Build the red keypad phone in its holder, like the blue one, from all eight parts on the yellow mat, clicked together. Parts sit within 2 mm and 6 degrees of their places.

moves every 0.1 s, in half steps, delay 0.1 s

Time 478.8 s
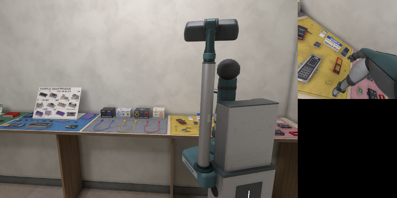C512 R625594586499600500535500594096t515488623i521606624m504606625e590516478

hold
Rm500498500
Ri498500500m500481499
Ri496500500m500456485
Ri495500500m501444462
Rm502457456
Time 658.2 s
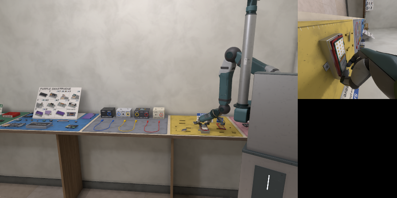C512 R601629607507574567401500510006t518532606i518562608m507544574e631500567

Rt500497500i501495500
Rt500499499i500499499
Rt501502498i500498498m500500499
Ri500498498m500500497
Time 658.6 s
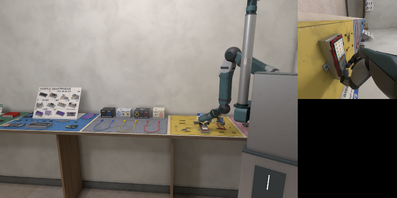C512 R601629607507574567401500510004t518532606i519558608m507544574e631500567

Rt500504499i500496499
Rm500500497
Ri501496498m500500497
R499500502m500500497
hold
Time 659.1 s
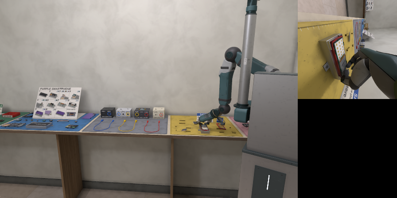C512 R601629607507574567401500510003t517533607i518558608m507544570e631500567

R499498504m500500497
R499500504t500501499i500497499m500500497
R499504504m500500499
R499506504
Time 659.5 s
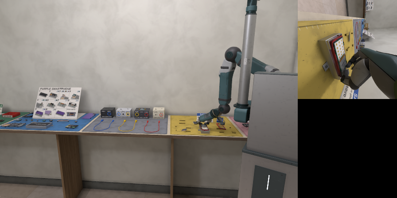C512 R601629607507574567401500510003t518533607i518559608m507544567e631500567

R501506504m500500502
hold
R498504506t500502499
Ri501496499m500500499
R497504501i501496498m500501498
hold
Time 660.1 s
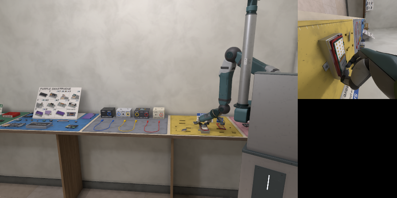C512 R601629608507574567401500510003t518533606i518559608m507544567e631500567

R500504500
R502504501m500500499
R501504503
hold
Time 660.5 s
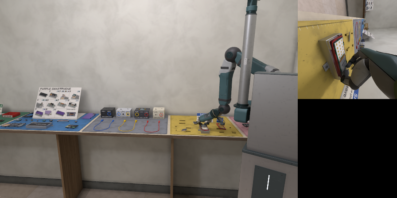C512 R601629607507574567401500510004t517533606i518559608m507545565e631500567

hold
R499504502
hold
hold
Ri500498499
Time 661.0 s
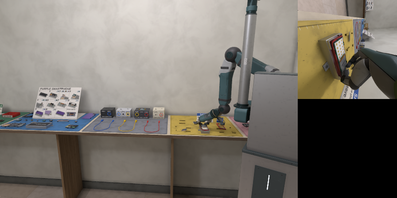C512 R601629608507574567401500510004t518533606i518559608m507544565e631500567

Rt500501500i500499500
Rt500498500i500502500
Rt500496500i500504500
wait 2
R501500503
R501492503
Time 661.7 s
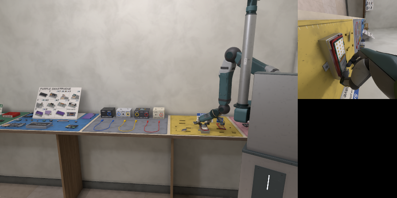C512 R600629608507574567401500510008t517530606i518561607m507544565e631500567

R500482500
R500472500t500501500i499502500m500500502
R500468500i499501500m500499505
R502470501m500500506
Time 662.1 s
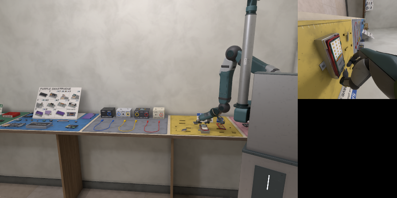C512 R600626608507574567401500510009t517529606i518563608m507544565e632497566

R500478500m499500506
Rm499500505
Rm500500502
Rm500500502
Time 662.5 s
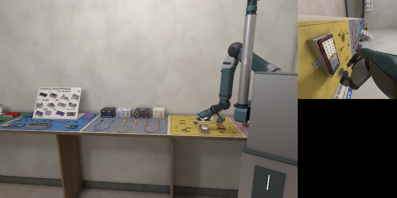C512 R600622608507574567401500510009t517530606i518564608m506544572e634493563

R502500501
hold
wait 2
R501514498
R503528497
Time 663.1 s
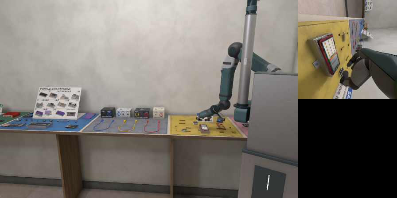C512 R601622608507574567401500510008t517530606i518564608m506544574e634493564

R503532497
R503526499
R500520500
R500514500
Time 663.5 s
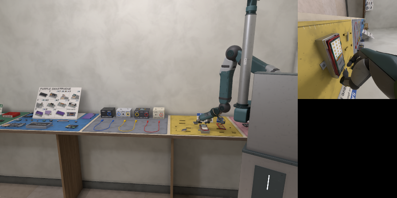C512 R601627607507574567401500510008t517530606i518564608m506544574e632498566

hold
R501502498
hold
hold
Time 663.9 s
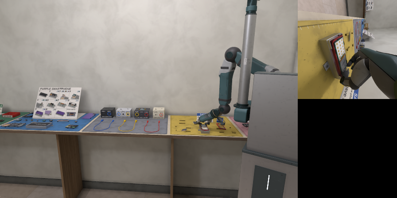C512 R601629607507573567401500510008t517530606i518564608m506544574e631500567

R500500500
hold
hold
Rt500505500i500495500
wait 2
Rt500499500i500495500
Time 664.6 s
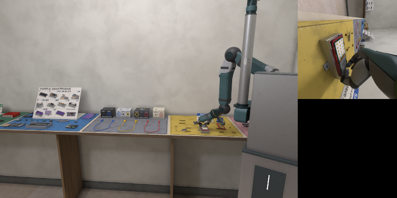C512 R601629607507574567401500510003t517533607i518560608m506544574e631500567

Rt500497500i500497500
Rt500499499i500498499
Rt501502498i501498498m500500497
hold
Rt501503499i501496498m500500497
Rm500500497
